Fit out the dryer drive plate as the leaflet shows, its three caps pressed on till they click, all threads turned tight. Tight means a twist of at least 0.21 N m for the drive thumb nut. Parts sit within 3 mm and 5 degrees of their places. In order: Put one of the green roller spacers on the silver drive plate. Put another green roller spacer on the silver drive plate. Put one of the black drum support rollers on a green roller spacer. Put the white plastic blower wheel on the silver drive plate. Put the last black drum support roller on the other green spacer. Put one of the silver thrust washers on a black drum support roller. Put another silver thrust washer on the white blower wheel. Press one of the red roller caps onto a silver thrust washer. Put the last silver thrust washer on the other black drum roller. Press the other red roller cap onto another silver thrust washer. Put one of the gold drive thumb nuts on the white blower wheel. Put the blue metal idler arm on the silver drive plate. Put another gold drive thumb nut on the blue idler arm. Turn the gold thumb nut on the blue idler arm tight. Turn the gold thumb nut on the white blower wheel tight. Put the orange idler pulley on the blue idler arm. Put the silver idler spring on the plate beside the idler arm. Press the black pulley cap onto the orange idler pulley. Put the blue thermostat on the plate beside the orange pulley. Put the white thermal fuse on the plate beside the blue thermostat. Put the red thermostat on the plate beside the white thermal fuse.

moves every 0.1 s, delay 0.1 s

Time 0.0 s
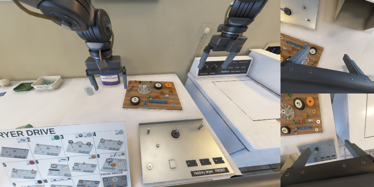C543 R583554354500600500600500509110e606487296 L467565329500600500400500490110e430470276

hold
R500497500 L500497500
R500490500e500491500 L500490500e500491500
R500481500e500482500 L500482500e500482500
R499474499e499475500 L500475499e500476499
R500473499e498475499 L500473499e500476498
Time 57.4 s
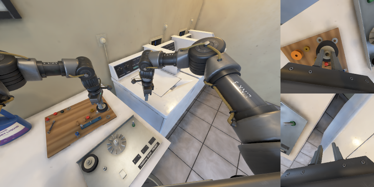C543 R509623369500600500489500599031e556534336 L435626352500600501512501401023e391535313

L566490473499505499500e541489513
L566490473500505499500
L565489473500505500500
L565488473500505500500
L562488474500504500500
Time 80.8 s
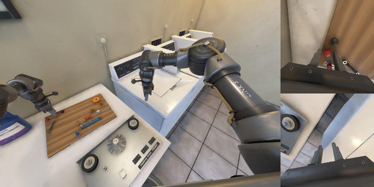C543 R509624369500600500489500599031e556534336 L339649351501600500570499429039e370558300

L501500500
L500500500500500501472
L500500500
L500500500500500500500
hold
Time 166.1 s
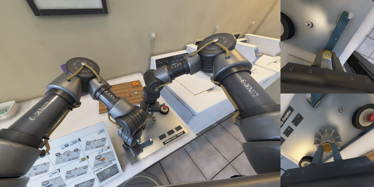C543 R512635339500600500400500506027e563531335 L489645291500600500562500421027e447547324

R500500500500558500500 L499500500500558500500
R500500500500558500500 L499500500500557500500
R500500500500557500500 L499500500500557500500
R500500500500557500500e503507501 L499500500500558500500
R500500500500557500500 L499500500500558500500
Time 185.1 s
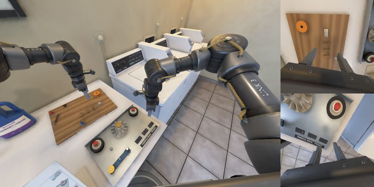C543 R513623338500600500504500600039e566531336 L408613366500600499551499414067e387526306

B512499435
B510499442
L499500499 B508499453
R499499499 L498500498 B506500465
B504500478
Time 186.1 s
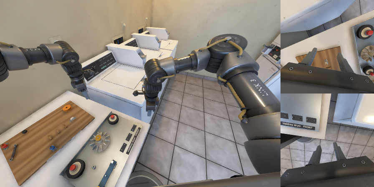C543 R512623338500600500504500600039e569531335 L407613366500600499551500414067e389526310

hold
L490505500500499500500
L477512499500498500500
L462521498500497500500
L453526498500497500500
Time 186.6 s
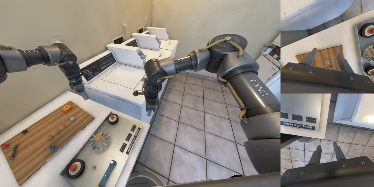C543 R512623338500600500504500600039e569531335 L401616366500600499552499415067e387528309

L447529498500496500500
L447529498501496500500
L447528498501496500500e484528495
L446528498501496500500
L447528498500496500500
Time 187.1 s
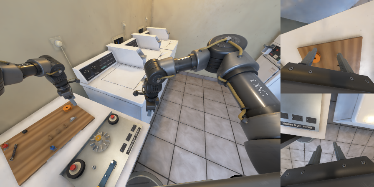C543 R512623338500600500504500600039e569531335 L378629365500600500557500418067e379538306

L451527498500497501500e500531505
L462521499501498501500
L475514499501498501500
L487506500
hold
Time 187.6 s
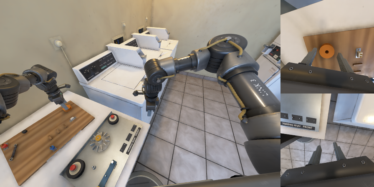C543 R512623338500600500504500600039e569531335 L356641364500600500562500421067e379552307

L499500500500500500500
hold
hold
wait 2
L501499500
hold
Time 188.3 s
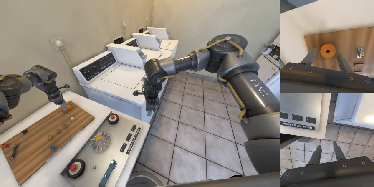C543 R512623338500600500504500600039e569531335 L356641364500600500562500421067e379553308

L501500500
L501500500
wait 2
L500506498
L500512497
L500515497
L500513499
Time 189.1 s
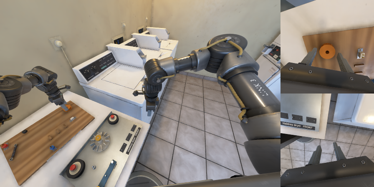C543 R512623338500600500504500600039e569531335 L356643363500600500562500421067e379554308

L500512500
L500510500
L500506500
hold
hold
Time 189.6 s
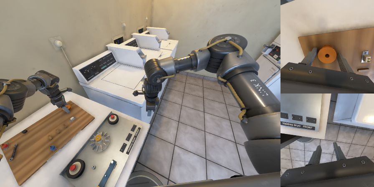C543 R512623338500600500504500600039e569531335 L356649363500600500562500421067e380558308

L500500500500499500475
hold
hold
hold
hold
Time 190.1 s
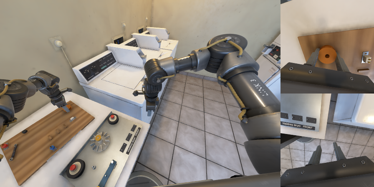C543 R512623338500600500504500600039e569531335 L356649363500600500562500422050e380558308

hold
hold
L501499500500500500490
hold
hold
L500500500
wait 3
R509500503 L505487497
R517500506 L514476493500499500500
R522500507 L532471485500498500500
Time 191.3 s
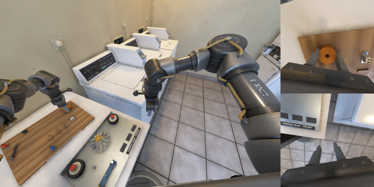C543 R513623339500600500504500600039e570531335 L357648363500600500562500422050e379557308

R519500505 L549474476499497500500
R512500503 L558477471500497500500
L560481470500497499500
L561485470499497499500
L563487470499496499500e500486498
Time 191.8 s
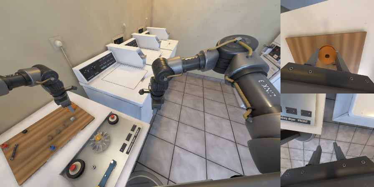C543 R520623341500600500504500600039e576532335 L378636353499600501566501425050e366545297

L564488470499496499500e507482504
L564489469499496499500e511484508
L564490469499497499500e517487513
L563490469499497500500e524483518
L563491469499496500500e531484522
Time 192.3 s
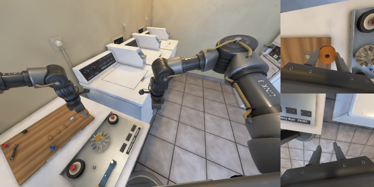C543 R520623341500600500504500600039e576532335 L409630338500600501570501429050e369538298

L564492469499496500500e534488524
L564493469499496499500e539493525
L563493469499496499500e544493526
L564493469499496499500e551492526
L564494469499497500500
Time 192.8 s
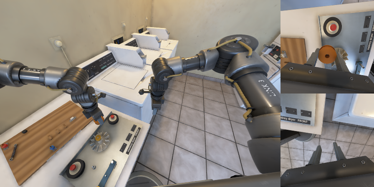C543 R520623341500600500504500600039e576531334 L440625323500600501575501433050e387531310

L563495469499497500500
L563495470499496500500
L562497470499496499500
L558498472500497500500
L547500476500498500500
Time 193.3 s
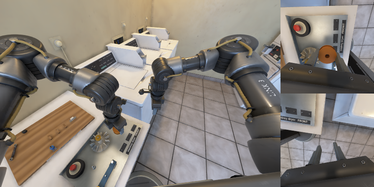C543 R520623341500600500504500600039e576531334 L472623309499600500579500438050e418529321

L534500483500498500500
L518501491e519499501
Le506497500
L499500500
hold
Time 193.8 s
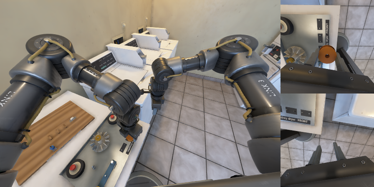C543 R520623341500600500504500600039e576532334 L486623301499600500580500440050e435529322

hold
hold
hold
R501499500
hold
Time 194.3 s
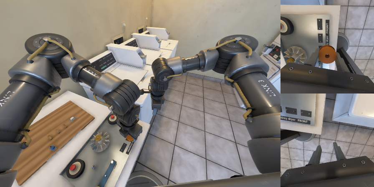C543 R520623341500600500504500600039e576532334 L486623301499600500580500440050e435529322

hold
hold
B499500504
B495500516
B489500534
R498499498 B484499551
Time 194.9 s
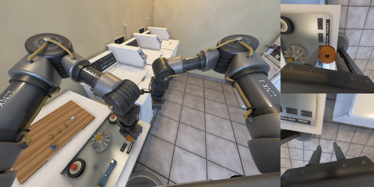C543 R520623341500600500504500600039e576531334 L486623301499600500580500440050e435528322

L497499497 B480499563
R497499498 L497499498 B479499568
B479499567
B480499563
B483499551
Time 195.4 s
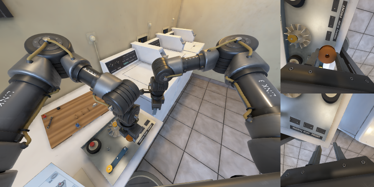C543 R520623341500600500504500600039e577531335 L486623301500600500580500440050e436529322

B488499536
L501500500 B495500518
R502500501
R503501502
L502500502
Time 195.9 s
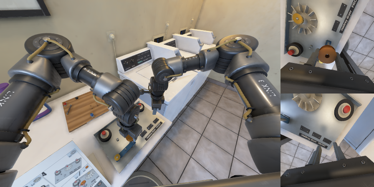C543 R521623341500600500504500600039e577531335 L486623302500600500580500440050e436529323

hold
hold
hold
L500500500
hold
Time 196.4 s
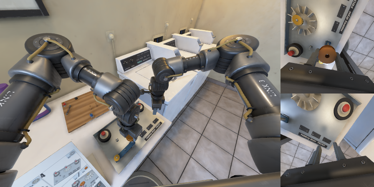C543 R521623341500600500504500600039e577531335 L487623302499600500580500440050e436529322

hold
hold
L500513499
L502527500
L503535500
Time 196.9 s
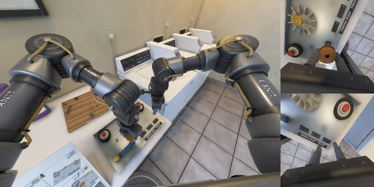C543 R521623341500600500504500600039e577531335 L487624302499600500580500440050e436530323

L503533500
L501524499501500499500
L500515499
L499508500
L500508500
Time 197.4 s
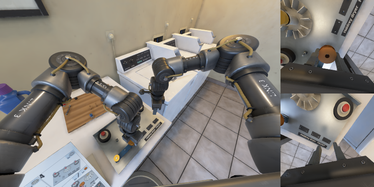C543 R521623341500600500504500600039e577531334 L487638301500600500580500440050e438542324

L500512500
L500518500
L500516500
L500512500
hold
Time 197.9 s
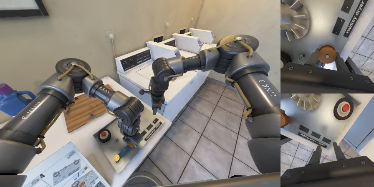C543 R521623341500600500504500600039e577531334 L487645301500600500580500440050e439548325

L500502500
hold
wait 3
L500500500500500500510
hold
hold
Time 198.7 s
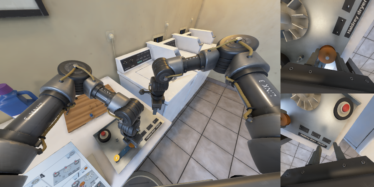C543 R521623341500600500504500600039e577531334 L487646301500600501580500440055e439549325

hold
L500496500
L500490500
L500482500
L499474500
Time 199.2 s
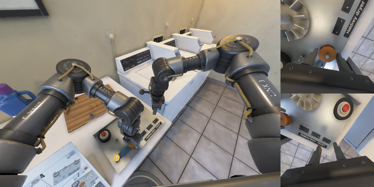C543 R521623341500600500504500600039e577531334 L487644301500600501580500440060e439548325

L488470505499497500465e484471497
L469470515500493500500
L451475523500490500500
L439483528500489500500
L436491529499489500500
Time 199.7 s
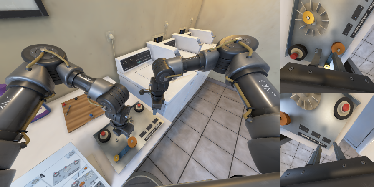C543 R521623341500600500504500600039e576532335 L474630308500600501586500448029e425536323

L435495530500489500500
L437497529500489501500e435497476
L436499529500489501500e442498473
L436500529500488501500e445499471
L435502529500488500500e452503471
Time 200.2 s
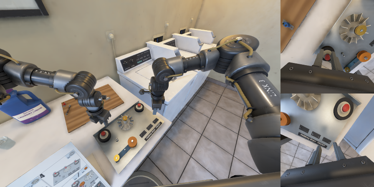C543 R521623341500600500504500600039e577531334 L445628321500600500593500464025e391533313

L435504529500489500500
L436505529500489500500
L437506530500489501500
L437507530500489501500
L437509529501489501500
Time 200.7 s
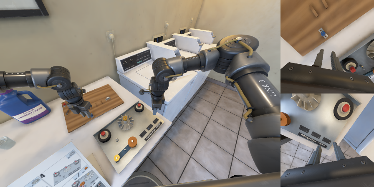C543 R521623341500600500504500600039e577531334 L413630335501600499598499483025e371536299

L437511529501488501500e489508491
L437513529501488501500e496509498
L438514530500489501500e502510504
L439517529500489500500e507514509
L441519529501489501500e513521515
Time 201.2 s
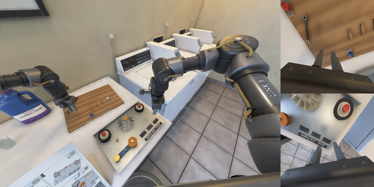C543 R521623341500600500504500600039e577532335 L378637350500600499600500504025e366541296

L450517526501490501500e516525518
L462514519501493501500e517525517
L478510512500496501500e515518513
L491505506
hold
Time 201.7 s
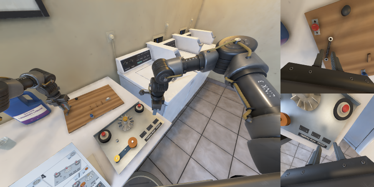C543 R521623341500600500504500600039e577531335 L358644359500600499599500517025e373551303

L501498501501500500500
L501500500
hold
L501501501500499500500
L503506501500497500500
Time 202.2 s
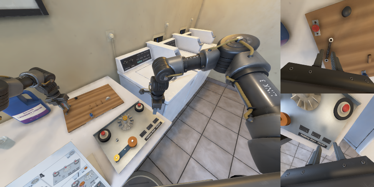C543 R521622341500600500504500600039e577531334 L358643360500600500599500517025e374551304

L504511501500496500500
L503513501500497500500
L501511501
L500507500
hold
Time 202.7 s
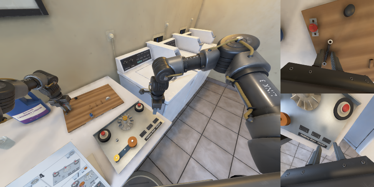C543 R521622341500600500504500600039e577531334 L359648360500600500598500521025e375555305

hold
L501499500500500500482
hold
hold
hold
hold
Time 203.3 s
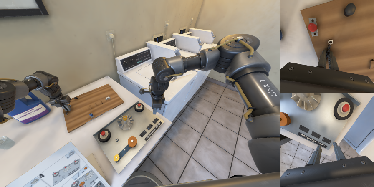C543 R521622341500600500504500600039e577531334 L359648360500600500598500521009e375555305

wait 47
L505489497500499500500
L513479492500497500500
L530473483501495500500
L546476473500493500500
L555479469500492500500
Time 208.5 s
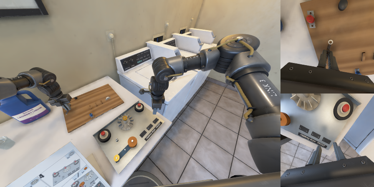C543 R521622341500600500504500600039e577531334 L365642357500600500597500525009e370550300

L558482468500491500500e488485486
L559485467499491500500e494483492
L559486466499491499500e500484498
L560488466499491499500e506484504
L560488466499491499500e513483510
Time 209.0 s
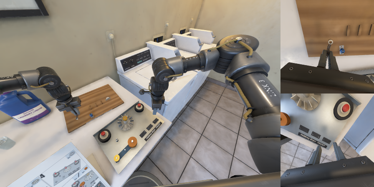C543 R521623341500600500504500600039e577532334 L395633340499600501592500540009e363543293

L560489467499491500500e517487515
L560489466499491500500e520491518
L560490467499491499500e526487521
L560491466499491499500e536479525
L560491466499491500500e543479528
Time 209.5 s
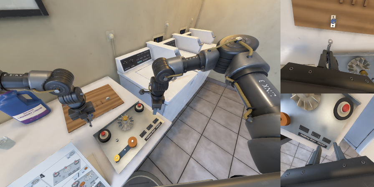C543 R521623341500600500504500600039e577531334 L425627324500600501584500553009e372536300

L560491465499492500500e550485529
L560493466499492500500e555490529
L560494467499491499500e561490527
L559496467499491499500
L556496469499492500500
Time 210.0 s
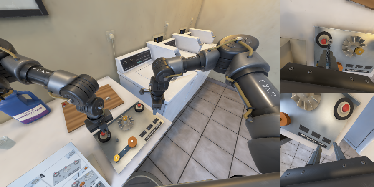C543 R521623341500600500504500600039e577531334 L454624308500600501576500565009e397528314

L545499474499494500500
L532500481500495500500
L516501490
hold
hold
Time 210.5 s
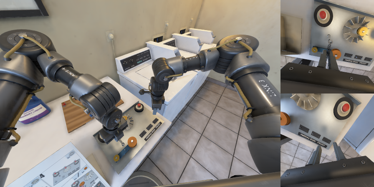C543 R520623341500600500504500600039e576531334 L471623298499600501570500572009e422526321

hold
hold
L500513500
L500527500499500500500
L499538500
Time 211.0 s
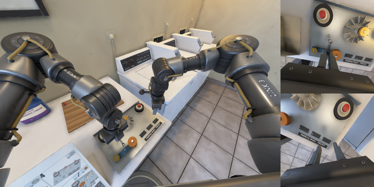C543 R521623341500600500504500600039e577531335 L471626299500600501570500571009e422528321

L498539500499500499500
L499531499
L500520499
L501511499
L500508499e502503501
